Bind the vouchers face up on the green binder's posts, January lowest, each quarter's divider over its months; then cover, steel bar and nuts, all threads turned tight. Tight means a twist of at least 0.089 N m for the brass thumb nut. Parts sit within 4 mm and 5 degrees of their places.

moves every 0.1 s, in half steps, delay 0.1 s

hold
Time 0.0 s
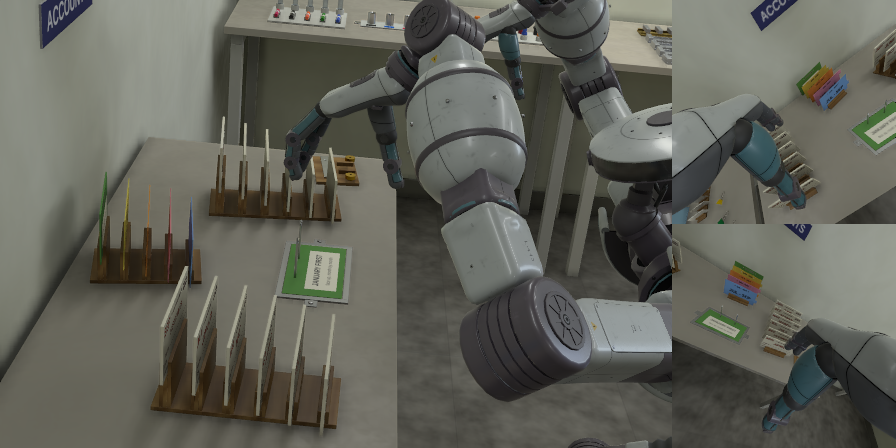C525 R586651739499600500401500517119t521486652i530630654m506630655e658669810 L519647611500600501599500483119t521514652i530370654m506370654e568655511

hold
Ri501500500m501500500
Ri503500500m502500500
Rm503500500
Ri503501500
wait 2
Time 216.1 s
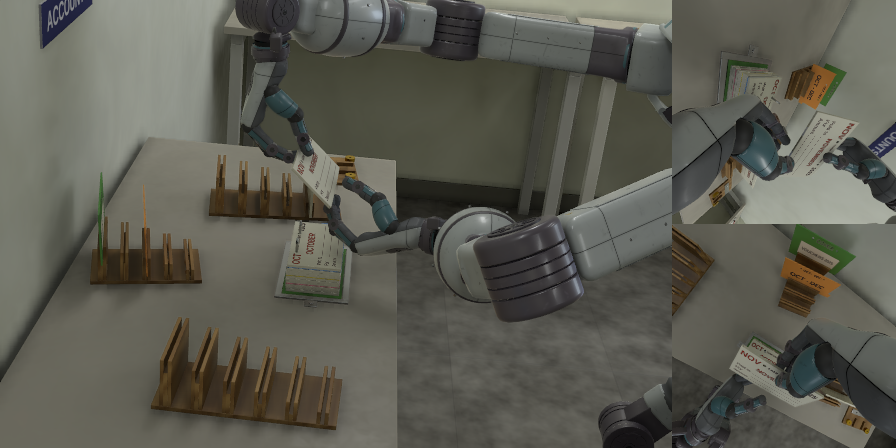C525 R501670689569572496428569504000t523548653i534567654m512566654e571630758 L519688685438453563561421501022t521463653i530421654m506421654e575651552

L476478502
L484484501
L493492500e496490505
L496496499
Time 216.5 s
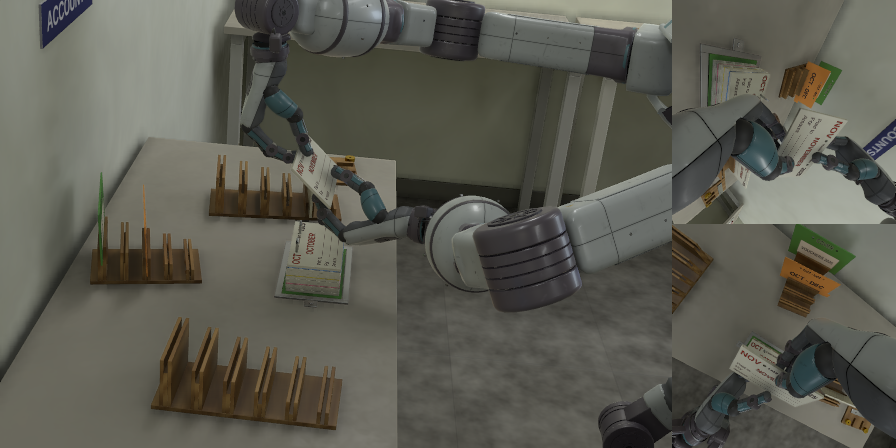C525 R501670689569572496428569504000t523548653i534567654m512566654e571630758 L515684686438453563561421501022t521463653i530421654m506421654e575648552

hold
hold
hold
Rt503535483i496483493m495482490 L501502498500502503500
L501504498502504504500
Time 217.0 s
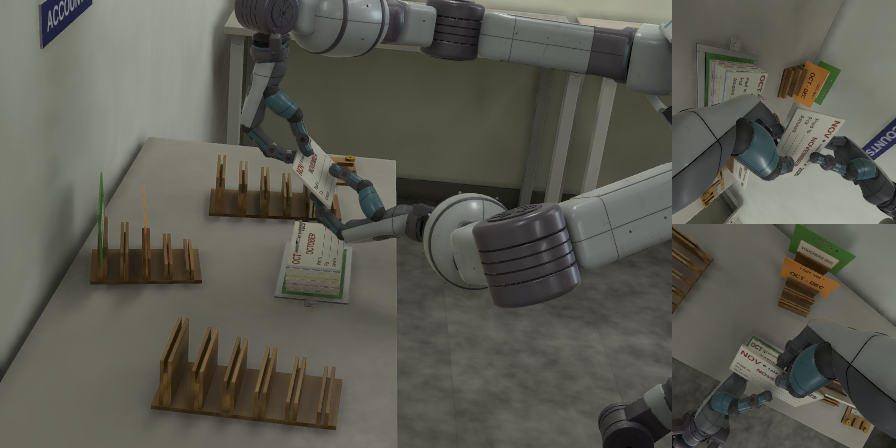C525 R501670689569572496428569504000t523548653i534567654m512566654e571630758 L515683686438453563561421501022t521463653i530421654m506421654e575648552

L501506496503504507500
L501506496503504507500
hold
hold
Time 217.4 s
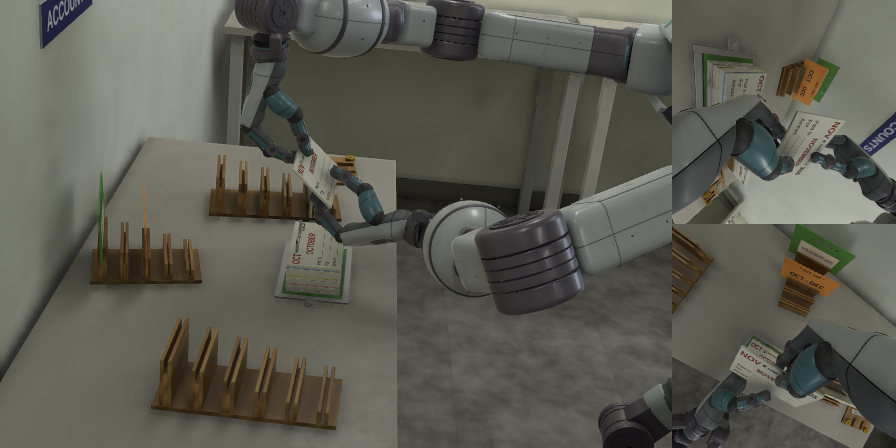C525 R500670689569572496428569504000t523548653i535567654m510566655e571630758 L515684685441450564564423499022t521463653i530421654m506421654e576650551

hold
Lt500499500i500501500m500502500
L498500499499500502500t500496500i500505500m500505500
hold
L500500500500500500500t500496500i500505500m500505500
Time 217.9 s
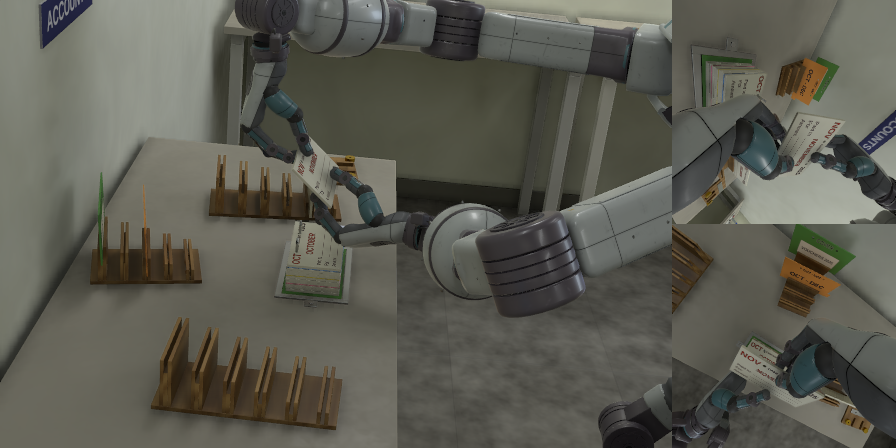C525 R501670689569572496428569504000t523548653i535567654m510566655e571630758 L515684685442450564565424499015t522460653i530425655m506425655e576650551

L500500500501500498500t500496500i500505500m500505500
Li500505500m500505500
L500500500t500496500i500505500m500505500
Lt500496500i500505500m500505500
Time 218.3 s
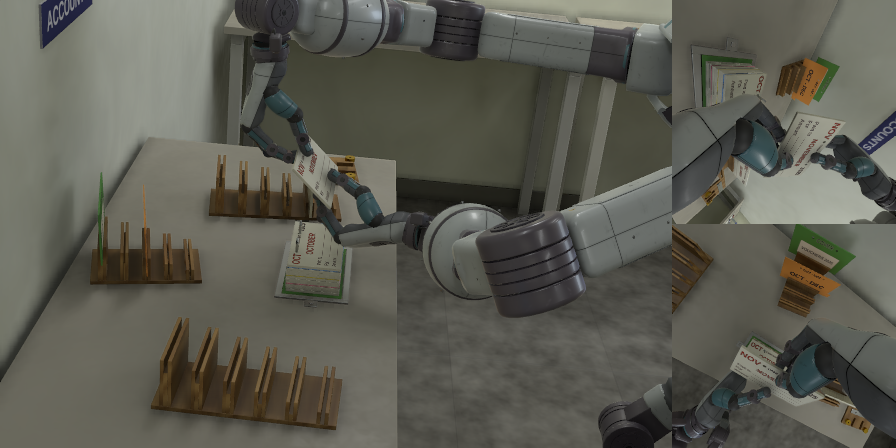C525 R501670689569572496428569504000t523548653i535567654m510566655e571630758 L515684685442450564564423498005t522456653i530431655m506431655e576650550

Lt500496500i500505500m500505500
Lt500495499i500504499m500502499
Lt502480492i499512494m501506496
Lt504467485i499520490m501510494
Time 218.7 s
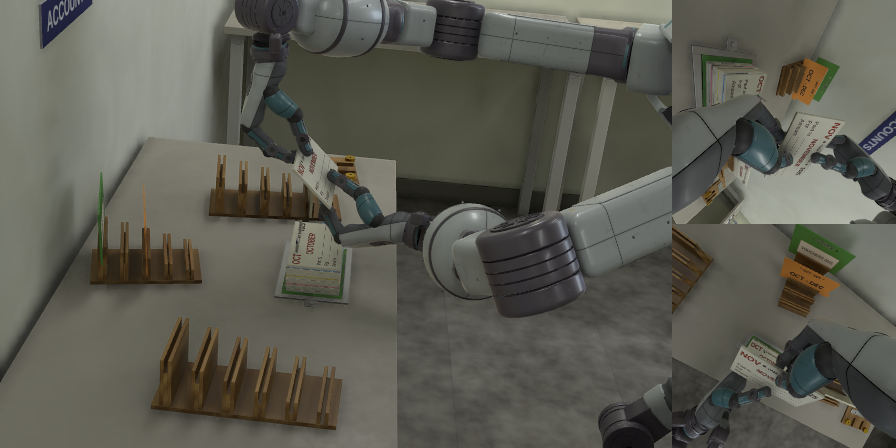C525 R501670689569572496428569504000t523548653i535567654m510566655e571630758 L515684685442450564564423498000t522454653i530434654m506433654e576650551

Lt504464483i499522489m501511494
Rt501518493i497491496m498491495 Li499523489m501512494
R500498500501502498500t499500500i500499500m500499500e500488500 L500500500499500502500
Rt500499500i500501500m500501500e500482500
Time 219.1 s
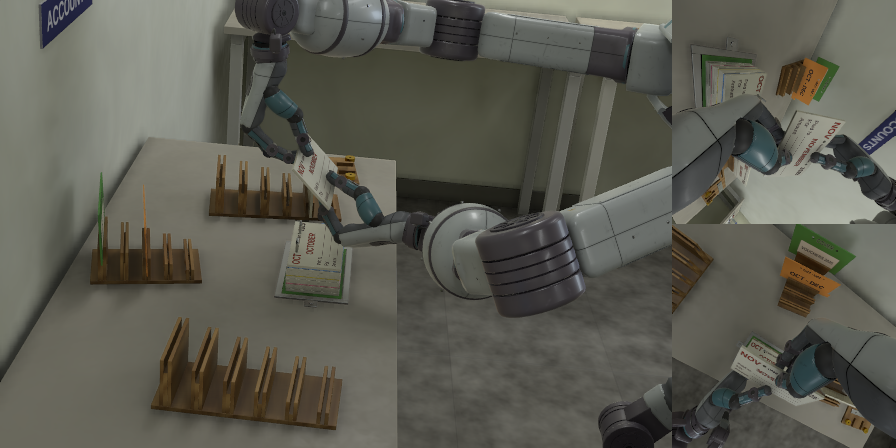C525 R501670689569572496428570504000t522547653i535567654m509566655e571630758 L515684685442450564564424499000t521452652i528434654m507433654e576650551

R500498500500500500500e500480503 L501500498500500500500t505466484
R494494501t500501499i500501499m500501499e502482501 L503502500501500498500
R489490502t500500499i500501500m500501500 L508508499502500497500
R485484514498500506500t500496500i500505500m500505500 L513512499500500493500
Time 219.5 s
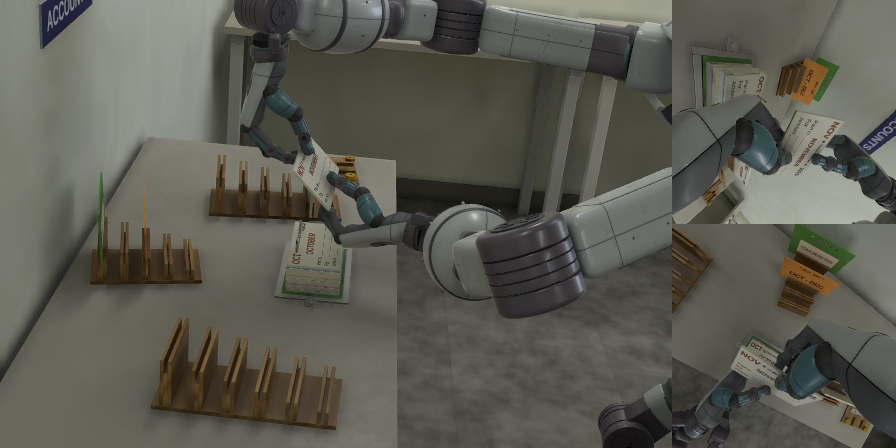C525 R500669689569572496428570504003t522545653i535569654m510568655e571626758 L515685685441450564564423498000t521452652i528434654m507433654e576651550

R488488533499498514500t500493500i500508500m500509500 L516518499497500483500
R498496560500498524500t499495501i499506500m500507500 L514518501497500473500
R512508583501496533500t499498500i499503500 L512514504496498465500e493460500
R520520598500496537500t499501500m499500500 L509512504495498462500e490450500
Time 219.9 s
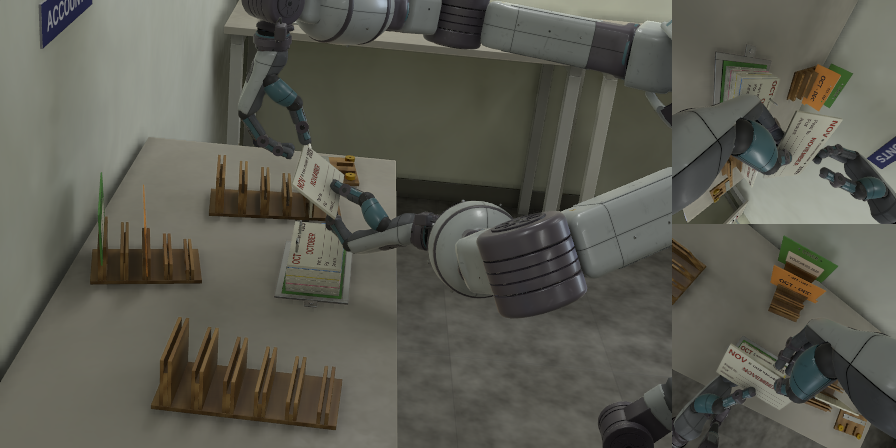C525 R498668699558581498419558503016t522539653i534576654m510576655e576626770 L518689684434461564550414499000t521452652i528434654m507434654e576648550

R524522601498496540500 L509512504495500459500e490444503
R524526601498496540500e589534623 L509516501496500458500e492446504
R523524598500496542500 L506512502495498459500
R523526598501496540500 L506514502495498459500
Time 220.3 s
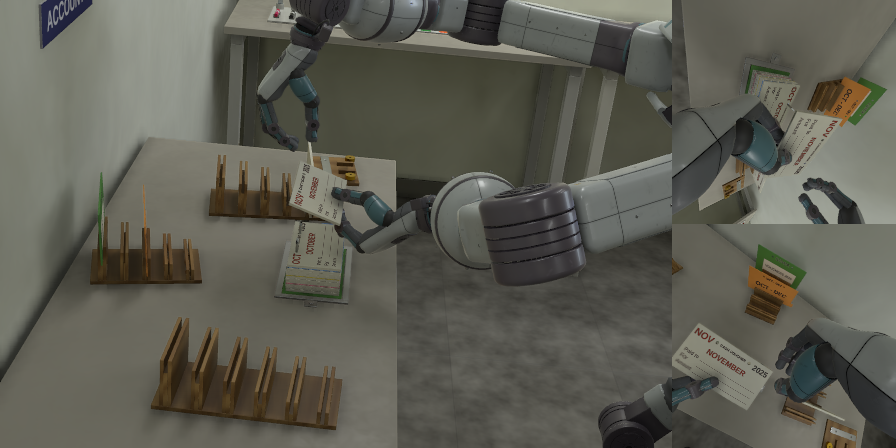C525 R502674719533594499406533500015t521540653i534576654m509576655e593631795 L519693685425482564525403502000t521452652i528434654m507434654e574637550

R524526601499496539500 L506514502495500459500
R525528602499496539500e614522594 L504514501495500459500
R525528602500496542500e620522586 L503514502495500459500
R525528599500496542500e623516579 L503512502495498459500
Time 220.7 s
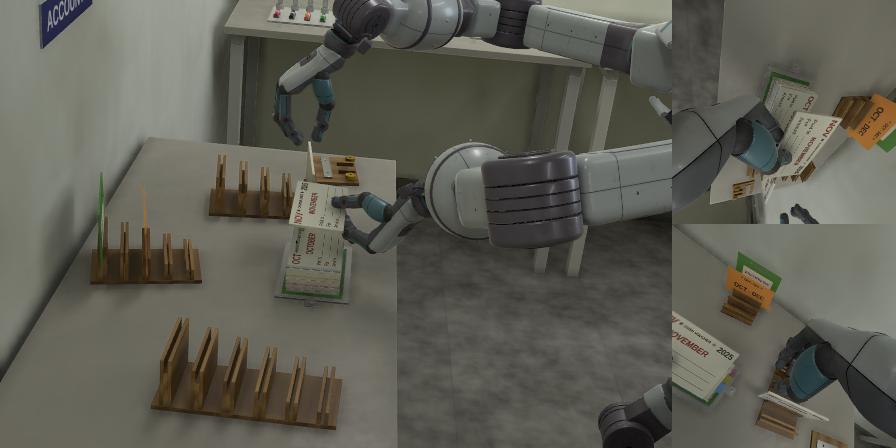C525 R505679739506600499400506497015t521540653i534576654m509576655e615636815 L521697685423505564497400504000t521452652i528434654m507434654e573625552

R523532598499496539500 L503512502494500464500
R521540587500496534500 L502510501495500472500
R517550569499498529500 L499504502497500483500
R511552543499498519500 L500504500499500492500
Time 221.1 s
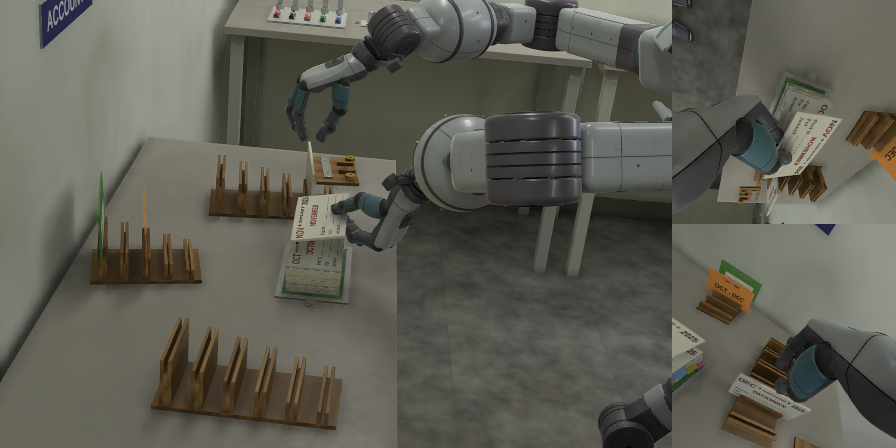C525 R508687756481598499402481494015t521540653i534576654m509576655e636640826 L521699686426521563478403506000t521452652i528434654m507434654e572616555

R505540521
R499522504
hold
R500504500
